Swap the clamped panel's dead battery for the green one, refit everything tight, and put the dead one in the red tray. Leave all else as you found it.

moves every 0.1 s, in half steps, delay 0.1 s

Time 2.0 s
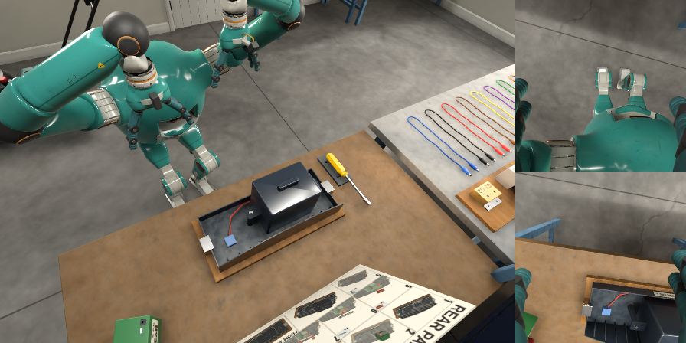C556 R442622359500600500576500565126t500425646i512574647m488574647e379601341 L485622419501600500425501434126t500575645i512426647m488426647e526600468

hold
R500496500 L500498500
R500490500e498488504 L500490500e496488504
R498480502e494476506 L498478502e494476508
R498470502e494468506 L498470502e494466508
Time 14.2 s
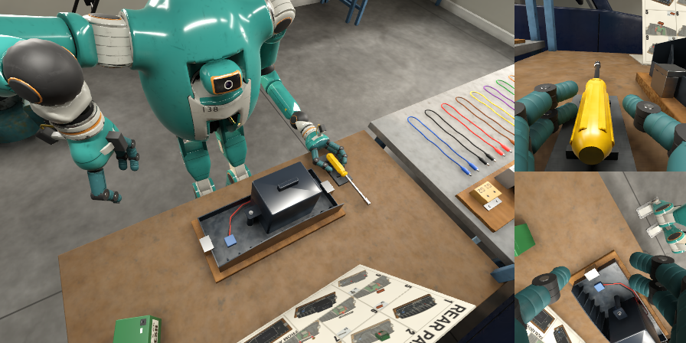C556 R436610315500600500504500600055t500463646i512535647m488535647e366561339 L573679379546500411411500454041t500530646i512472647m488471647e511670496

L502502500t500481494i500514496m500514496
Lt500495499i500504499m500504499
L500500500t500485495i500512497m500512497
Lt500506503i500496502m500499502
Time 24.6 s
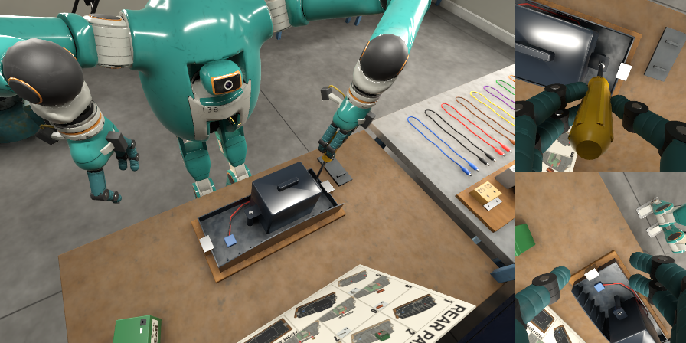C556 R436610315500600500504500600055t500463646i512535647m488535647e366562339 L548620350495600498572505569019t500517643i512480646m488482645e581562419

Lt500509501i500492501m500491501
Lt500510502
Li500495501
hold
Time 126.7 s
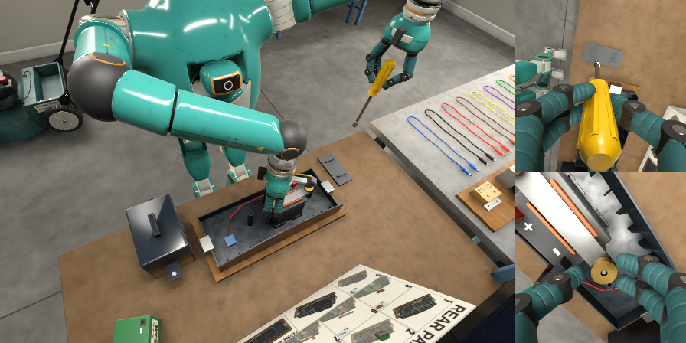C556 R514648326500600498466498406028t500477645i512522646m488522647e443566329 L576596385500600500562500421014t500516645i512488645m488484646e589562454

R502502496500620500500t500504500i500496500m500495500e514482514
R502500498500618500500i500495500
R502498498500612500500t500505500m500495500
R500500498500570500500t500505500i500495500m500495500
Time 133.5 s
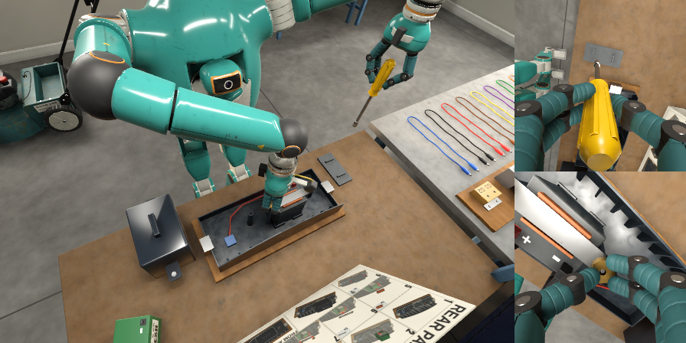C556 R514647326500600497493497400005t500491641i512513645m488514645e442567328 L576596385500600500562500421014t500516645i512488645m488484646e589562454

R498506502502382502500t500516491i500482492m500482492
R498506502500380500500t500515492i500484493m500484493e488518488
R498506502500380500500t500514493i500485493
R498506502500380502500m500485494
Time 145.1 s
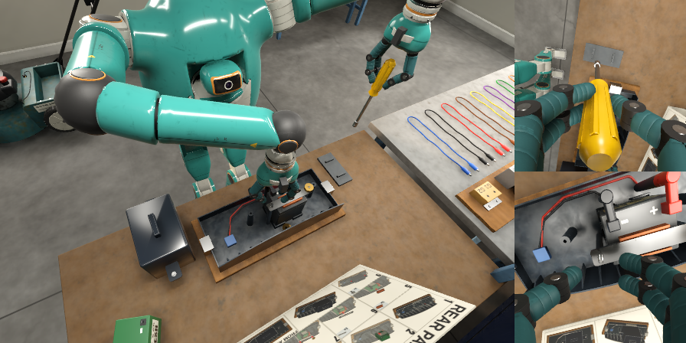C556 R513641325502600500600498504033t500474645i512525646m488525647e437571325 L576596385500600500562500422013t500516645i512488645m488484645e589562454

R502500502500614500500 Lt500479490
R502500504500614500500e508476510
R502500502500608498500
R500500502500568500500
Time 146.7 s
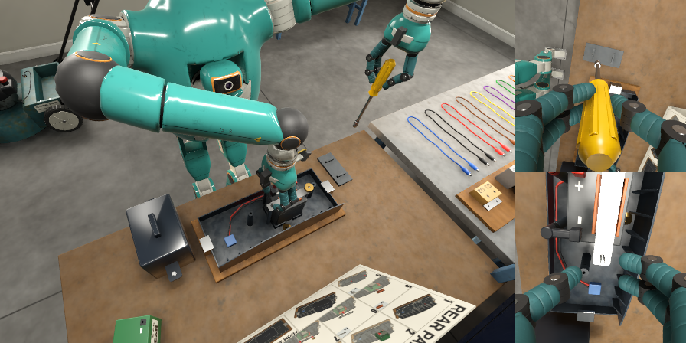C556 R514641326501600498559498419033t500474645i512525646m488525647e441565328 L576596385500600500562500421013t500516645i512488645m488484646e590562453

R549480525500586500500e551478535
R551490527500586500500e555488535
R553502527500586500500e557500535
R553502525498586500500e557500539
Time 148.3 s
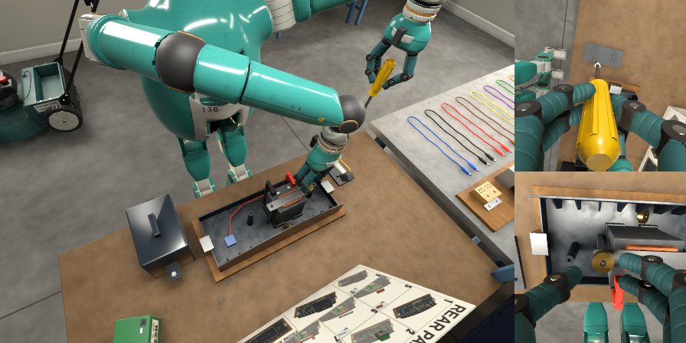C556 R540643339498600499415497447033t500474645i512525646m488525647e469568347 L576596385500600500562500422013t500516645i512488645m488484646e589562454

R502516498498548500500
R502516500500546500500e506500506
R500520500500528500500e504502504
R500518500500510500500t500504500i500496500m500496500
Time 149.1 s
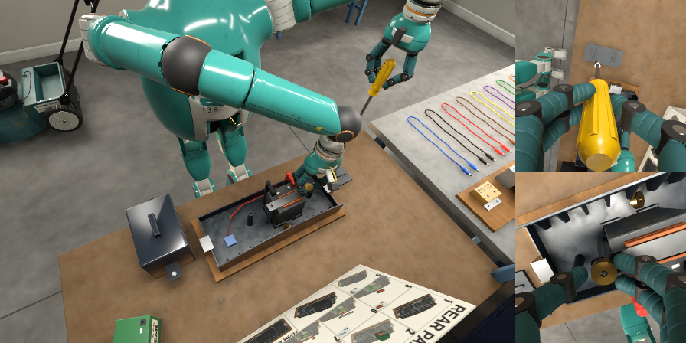C556 R540649339497600499402497479021t500481645i512519647m488521647e470570347 L576596385500600500562500422013t500516645i512488645m488484646e589562454

Rt500501500i500499500m500499500
Rt500508497i500493498m500494498
Rt500515493i500486495m500488495
hold
Rt500514494i500486495m500488496 Li500513494m500521491
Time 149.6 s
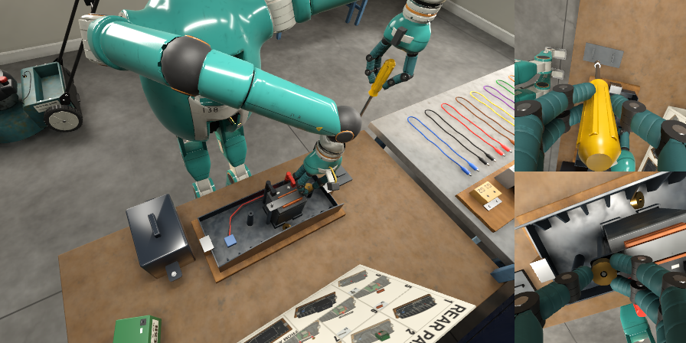C556 R540649339497600499402497479014t500485644i512516646m488516646e470570347 L576596385500600500562500422013t500516645i512488645m488484646e589562454

Rt500515494i500486495
Rt500516493i500485494m500488495
Ri500485495
R500498500500492500500
R500498502500450500500m500488496
R500498504500406500500
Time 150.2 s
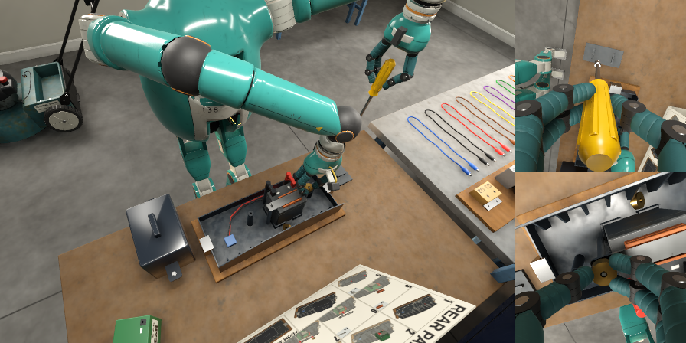C556 R540649339497600499404497472013t500485644i512516646m488516646e470570347 L576596385500600500562500421013t500516645i512488645m488484646e589562454

R498498504500386500500e490504488
R498500504500380500500
R498500502502380500500e490506486
R498498502502380500500t500514493
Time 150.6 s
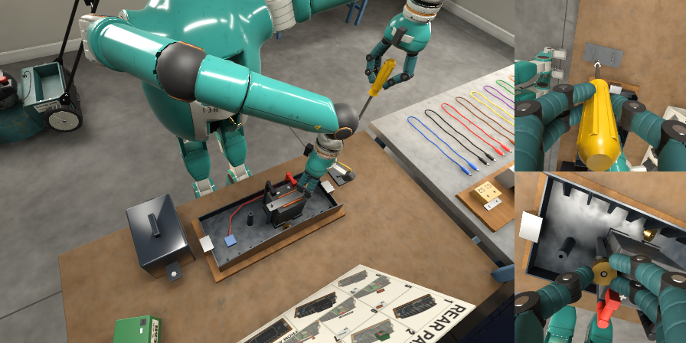C556 R539649340499600497458497409013t500486644i512516647m488516646e467572344 L576596385500600500562500422013t500516645i512488645m488484646e589562454

R498498502500380500500
R498498502500382500500t500513495i500487495m500489496e490512486
R498500502500380502500
R500498502500380502500m500490496
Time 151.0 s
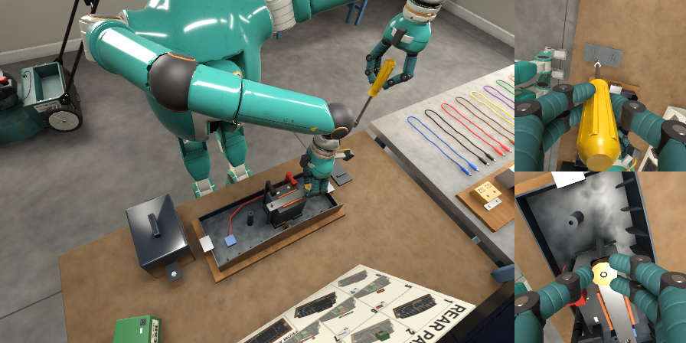C556 R539649340501600497545497411013t500485644i512516646m488516646e465574340 L576596385500600500562500421013t500516645i512488645m488484646e589561454

R500500500502380500500i500488495e492514488
R500500500502380500500t500512495m500491497
R500500502500382500500i500489496
R502498502500380502500t500512495i500490496m500492497e498514494
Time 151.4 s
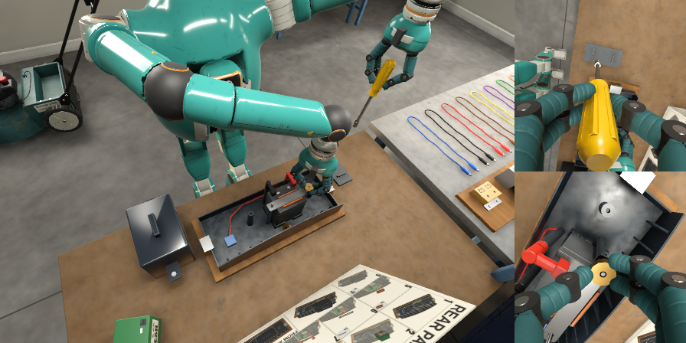C556 R538649339503600499595497469013t500485645i512515646m488516646e463577338 L576596385500600500562500421013t500516645i512488645m488484646e589562454

R502500500500380502500t500511495
R502500502500380500500e502514500
R502498502500380500500
R502500502500382502500t500514494i500490496
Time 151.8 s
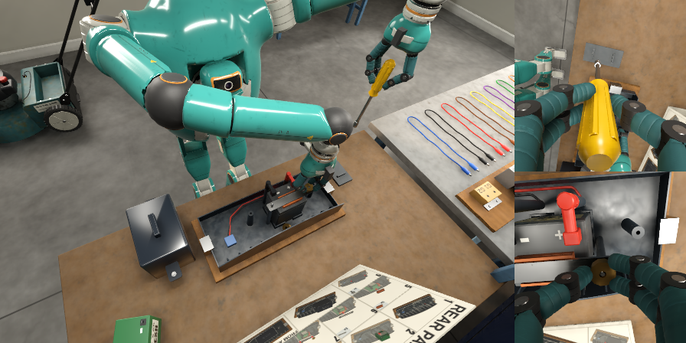C556 R539649338503600501577497564014t500484645i512515646m488515646e463581337 L576596385500600500562500422013t500516645i512488645m488484646e589561454

R504500502500382502500e510512504
R504498502500380502500t500515494i500489496m500491497
R504498502500380502500
R504498502500382500500t500511496i500491497m500493498e508506508
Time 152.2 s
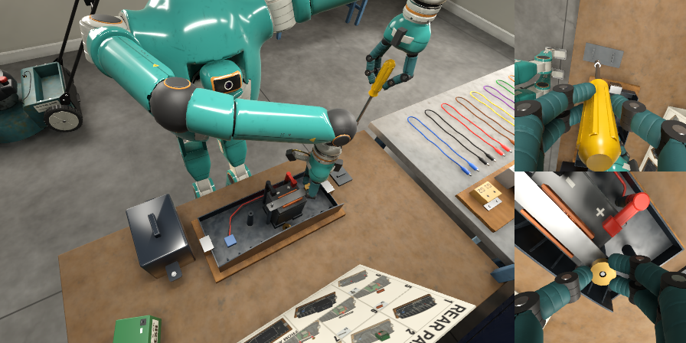C556 R539649338500600502498498600013t500485645i512515646m488515646e465584338 L576596385500600500562500422013t500516645i512488645m488484646e589562454

R504498504500380500500t500504499i500497499m500498499
R504498504500396500500t500499500i500501500m500501500
R502500502500480500500t500498500i500502500m500502500e502498502
R498498502500570500500t500496500i500502500m500503500
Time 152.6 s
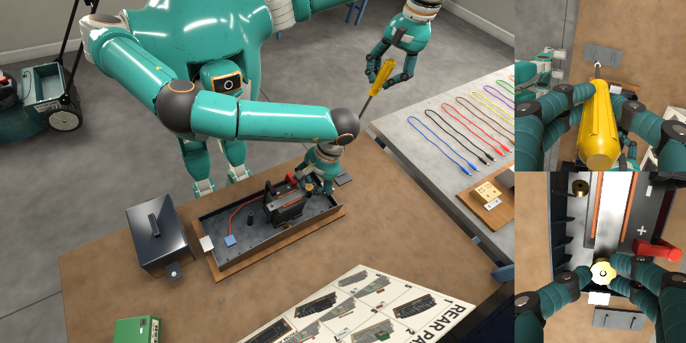C556 R540649338499600501430498571016t500483645i512517647m488517646e466585339 L576596385500600500562500422013t500516645i512488645m488484646e589562454

R496498500500612500500t500496500i500503500m500504500
R496500500502618500500t500496499i500503499e494490494
R496502500500618500500
R496500500500620500500t500498500
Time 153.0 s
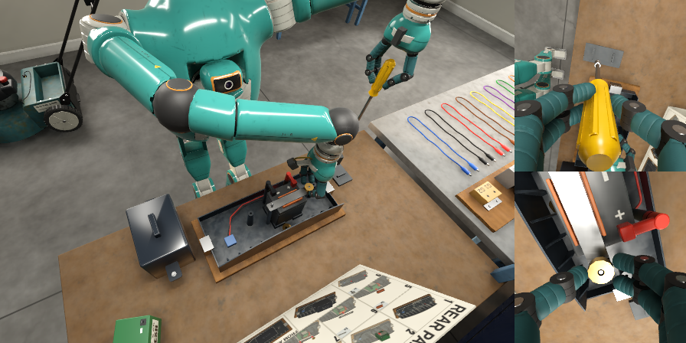C556 R539649339500600502503498600024t500479645i512520646m488521646e464583338 L576596385500600500562500422013t500516645i512488645m488484646e589562454

R496500502500620498500i500501500m500501500e492486494
R498500502500618500500
R498498502500620500500m500501500e498482500
R498500504500620498500t500499500i500501500
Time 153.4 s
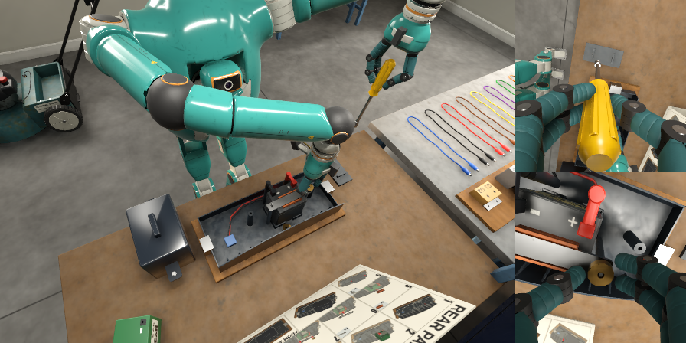C556 R539649339502600501580498560027t500477645i512521646m488522646e463580338 L576596385500600500562500422013t500516645i512488645m488484646e589562454

R500500502500618498500
R500498502500618500500e504482508
R500500504502620500500
R502500504500620498500e506482512
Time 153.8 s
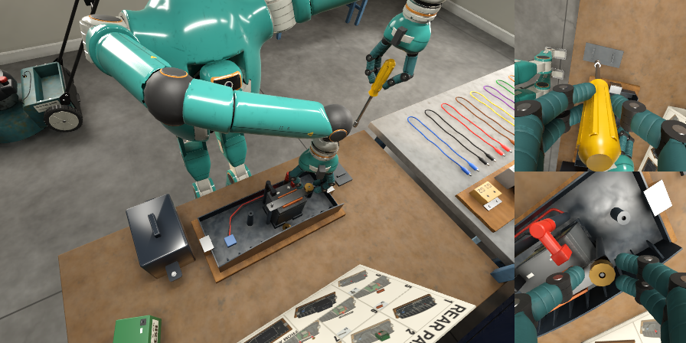C556 R538648339502600499597498474028t500476645i512522646m488522646e464577338 L576596385500600500562500422013t500516645i512488645m488484646e590562454

R502500502500618500500
R502498502500618500500
R502502502500620500500e510486514
R504500500500620498500
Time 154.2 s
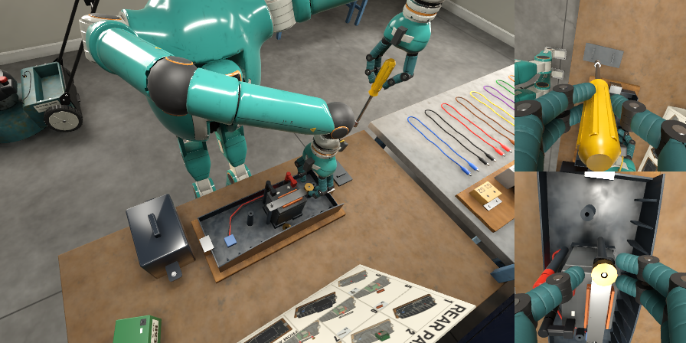C556 R539649340501600498540498409028t500477645i512522646m488522646e466574342 L576596385500600500562500422013t500516645i512488645m488484646e589562454

R504498498500618498500e512486516
R502500498500618500500
R502498498500620500500
R502502498500620500500t500503500i500497500m500496500e512490516
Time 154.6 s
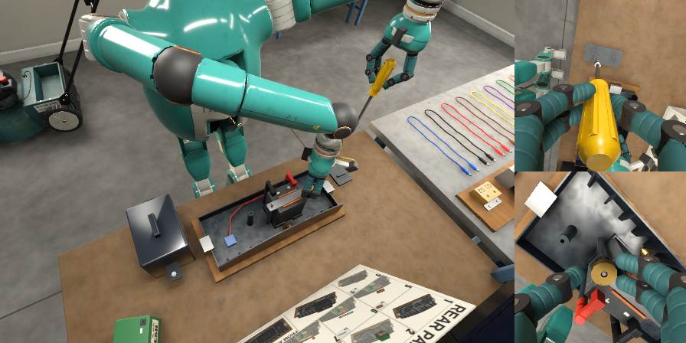C556 R540649340499600498453498412028t500477645i512522646m488522646e468572345 L576596385500600500562500421013t500516645i512488645m488484646e589562454

R502500496498618500500m500495500
R502498498498610500500t500504500i500496500
R500498498500568500500t500504500i500496500m500495500
R500500500500524500500m500499500
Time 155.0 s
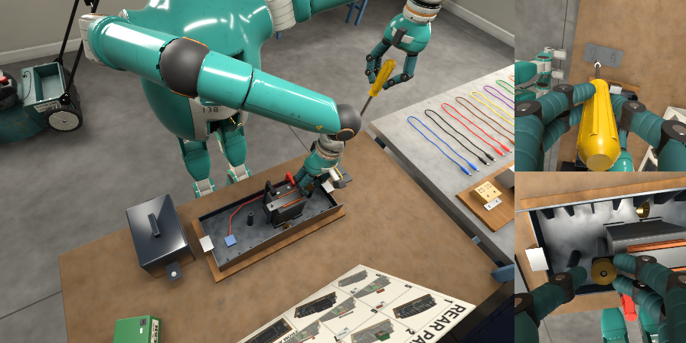C556 R540648339497600499403497474022t500480645i512519646m488519647e470570347 L576596385500600500562500422013t500516645i512488645m488484646e589562454

Rt500503501i500496501m500500499
Rt500507497i500495498m500493497
R500500500500490500500t500518492i500486495m500484494
R500500502500450500500t500520490i500484493m500482493e498500496
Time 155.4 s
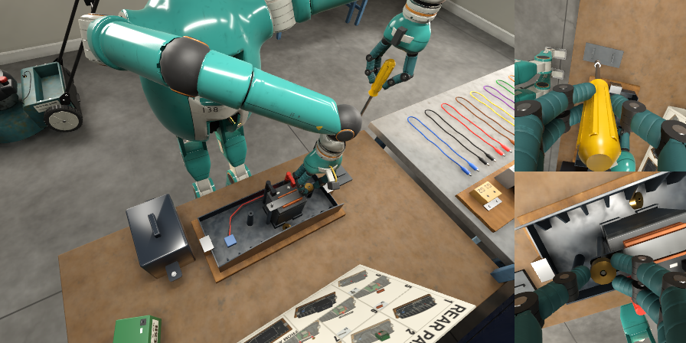C556 R540648339497600499402497478017t500483645i512517646m488518646e470570347 L576596385500600500562500421013t500516645i512488645m488484646e589562454

R500500504500406500500i500484493m500483494
R500500504500386500500m500483494e492506488
R498500504502382500500t500519491i500482493m500482493
R498498502502380500500t500522489i500481492m500480492e490508486
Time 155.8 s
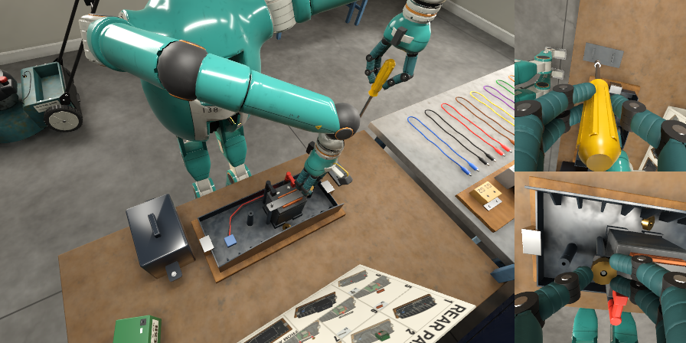C556 R540649340498600497439497421014t500485644i512517646m488516646e468571344 L576596385500600500562500421013t500516645i512488645m488484646e589562454

R498500502500380500500t500524487i500479491m500478491
R498500502500380500500i500479491
R498500502500380500500e492512484
R498500502500380502500t500522489
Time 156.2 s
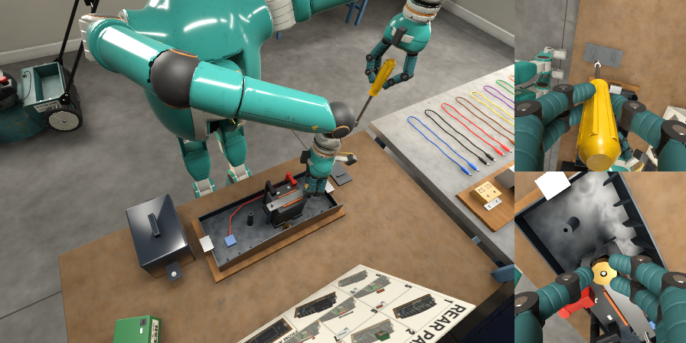C556 R539648340501600497524497403012t500486643i512515646m488516646e465574341 L576596385500600500562500422013t500516645i512488645m488484646e589562454

R498500500500380502500
R498506502502382502500t500515492i500485493m500480491e492516488
R498506500500382500500t500513494i500487495m500482493
R498506500500380500500t500511496i500489496m500484494
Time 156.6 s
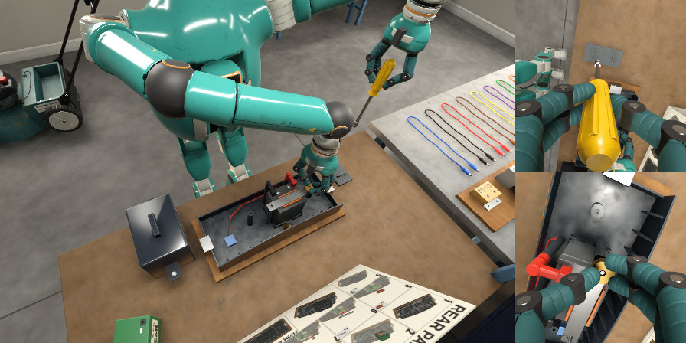C556 R539648339503600499591497458005t500491641i512512645m488515646e463576338 L576596385500600500562500422013t500516645i512488645m488484646e590562453

R500506500500380502500t500509496i500490496m500486494e498518494
R500508498500380502500t500508497i500492497m500488495
R500508498500380502500t500505498i500495497m500491496e502518498
R500508498500380500500t500503499i500497498m500493497e504516500
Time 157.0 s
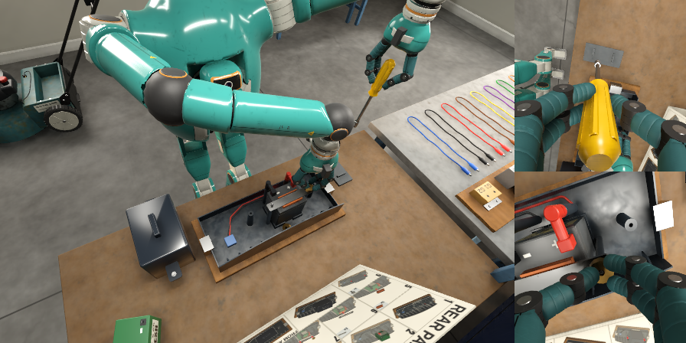C556 R539647339502600501589497545004t500491642i512511645m488514646e463580337 L576596385500600500562500422013t500516645i512488645m488484646e590562453

R502508498500380500500t500501500i500499499m500494498e504516502
R504508498500380502500t500501500m500495498e508518504
R504508498500382502500t500501500e510516504
R504508498500382500500e508514504
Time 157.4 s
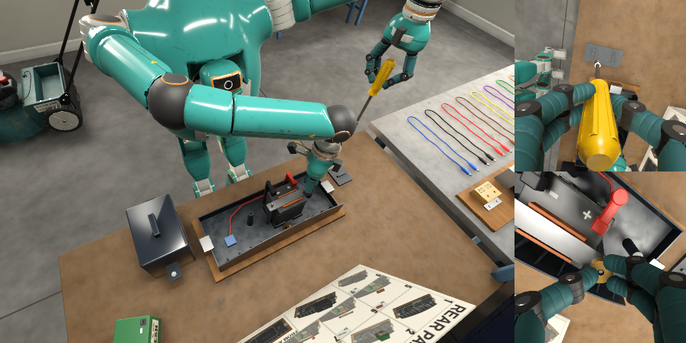C556 R539647339500600502520498598005t500490642i512511644m488513645e464582338 L576596385500600500562500421013t500516645i512488645m488484646e590562453

R506508500500380500500m500496499e508514506
R506508502500382500500t500498501i500502500m500499499e510514508
R506508502502398502500t500491503i500507502m500505501e508512506
R504508502502480500500t500487503i500510502m500509501e504504502
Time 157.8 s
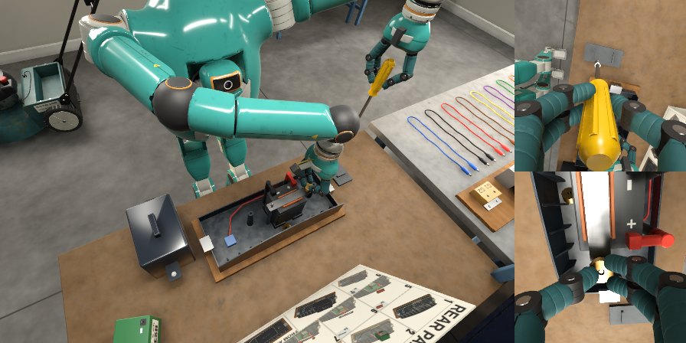C556 R539647338499600501445498583005t500490642i512512644m488513646e465584339 L575596385500600500562500421013t500516645i512488645m488484646e589562454

R502510500500568500500t500485504i500510502m500509501e498500496
R498510498500612500500t500483504i500508501e494498496
R496506498500620500500t500490502i500503500e492496494
R496496500500620500500t500498500i500501500m500501500
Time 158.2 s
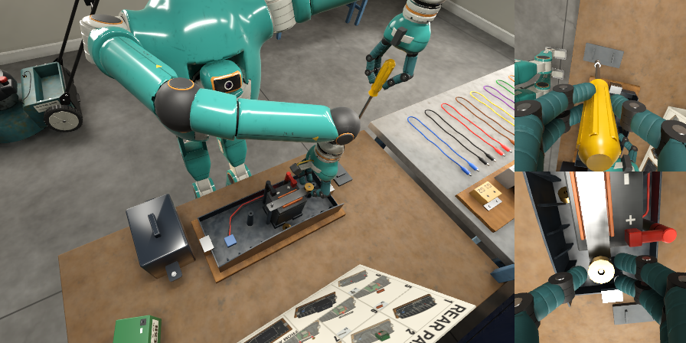C556 R539649339500600502481498598030t500475645i512523647m488522646e465583338 L576596385500600500562500422013t500516645i512488645m488484646e589562454

R496502502502620500500t500502500e492490494
R496500502500620500500
R498500502500618500500
R498500502500620498500e496484500
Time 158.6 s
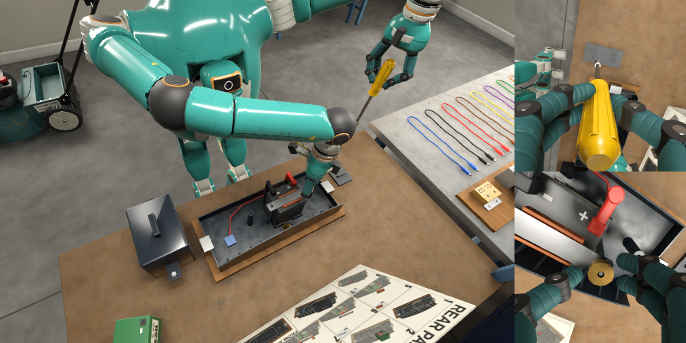C556 R539648339501600502565498576030t500476646i512523646m488523646e463581337 L576596385500600500562500422013t500516645i512488645m488484646e590562454

R498500502500618500500
R500500504500620500500
R500504504500618500500e502484506
R500500502500618498500
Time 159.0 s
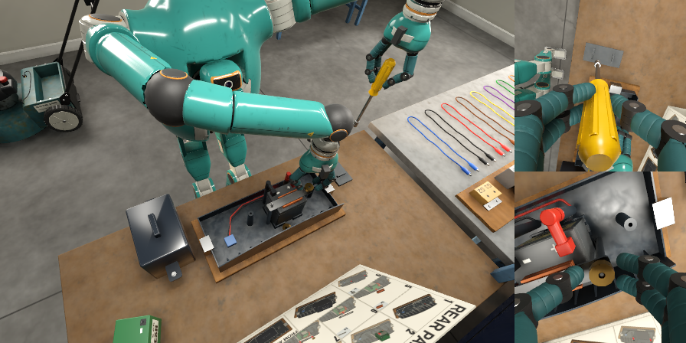C556 R539649340502600500600498497029t500476646i512523646m488523646e463578338 L576596385500600500562500422013t500516645i512488645m488484646e589562454

R502498502500620498500
R502500504500620500500e510484512
R502500502500620500500
R502500500500618498500e510486514
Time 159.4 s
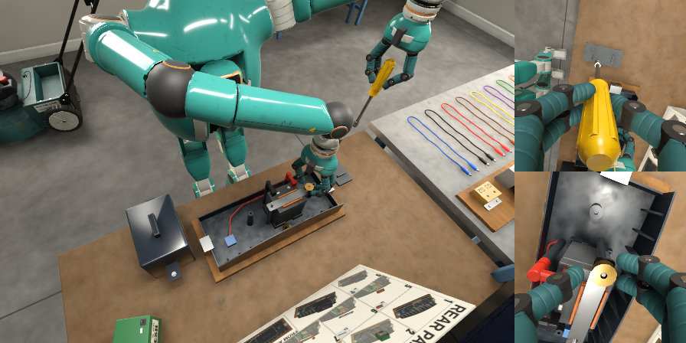C556 R539648340502600498568497427029t500476646i512523646m488523646e464575340 L576596385500600500562500422013t500516645i512488645m488484646e590562454

R504500500500620498500
R504500500500620500500e512488518
R502504500502618500500
R504500498500618498500e510488514
